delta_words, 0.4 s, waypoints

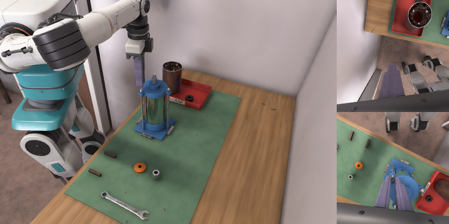R -87 481 723, 0 100 0, 15 0 99, 12. L -104 435 1139, 0 100 0, -9 0 -100, 0. Base. Camera 737, 2 65 76, 100 -2 0

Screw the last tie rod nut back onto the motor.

R down 22 tipaway 0 close 12 L right 0 B500500500
